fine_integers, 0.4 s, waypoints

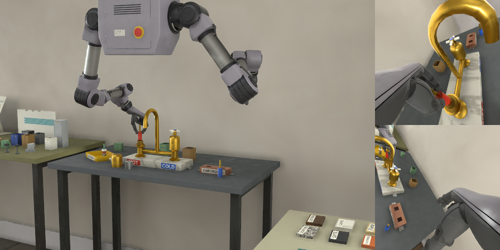R 409 -305 358, 0 0 -100, 85 53 0, 96, tips 15 -12 123, 26 105 124, 5 106 125, -16 106 122, -40 102 103. L 444 281 171, 3 -3 -100, -66 75 -4, 14, tips 15 -31 124, 22 -60 125, 5 -59 125, -12 -42 56, -28 -40 51. Base. Camera -1669 -1038 561, 89 44 -14, 44 -90 0
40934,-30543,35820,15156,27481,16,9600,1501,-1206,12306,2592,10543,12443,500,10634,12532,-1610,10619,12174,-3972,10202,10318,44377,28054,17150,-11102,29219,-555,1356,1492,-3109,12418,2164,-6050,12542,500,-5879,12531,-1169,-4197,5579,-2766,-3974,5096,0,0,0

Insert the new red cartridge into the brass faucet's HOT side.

40946,-30540,35847,15157,27481,21,9600,1499,-1201,12307,2591,10539,12445,500,10631,12533,-1610,10615,12175,-3972,10200,10320,44202,28212,16039,-11006,29248,-532,44,1732,-5225,11676,2066,-4869,12137,500,-4916,12110,-1150,-4160,5650,-2733,-3943,5171,-13,-18,1
